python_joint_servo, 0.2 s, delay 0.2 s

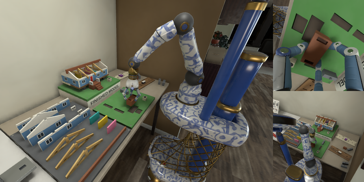R joints -51 25 -29 120 25 39 5, 409 190 68, 0 6 -100, 100 0 0, 55, tips 0 -37 147, 30 17 146, -30 17 147. Torso joints 512. Base. Camera 52 821 558, 39 -77 -51, -87 -48 7
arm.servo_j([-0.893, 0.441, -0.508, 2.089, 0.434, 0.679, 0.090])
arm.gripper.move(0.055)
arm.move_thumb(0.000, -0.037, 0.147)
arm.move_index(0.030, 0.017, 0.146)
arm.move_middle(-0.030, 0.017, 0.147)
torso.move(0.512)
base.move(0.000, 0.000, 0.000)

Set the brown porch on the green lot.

arm.servo_j([-0.968, 0.460, -0.473, 2.138, 0.466, 0.607, 0.147])
arm.gripper.move(0.040)
arm.move_thumb(0.000, -0.027, 0.145)
arm.move_index(0.025, 0.010, 0.144)
arm.move_middle(-0.023, 0.009, 0.144)
